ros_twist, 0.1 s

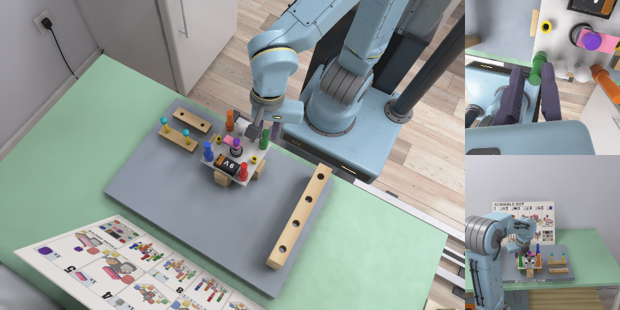R 364 -102 158, 28 13 -95, 39 -92 -1, 21. Camera 713 26 852, -35 -20 -91, -51 86 1

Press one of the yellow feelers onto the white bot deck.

twist: {linear: {x: 0.011, y: -0.012, z: 0.209}, angular: {x: 0.00, y: 0.00, z: 0.00}}
gripper: {position: 0.021}
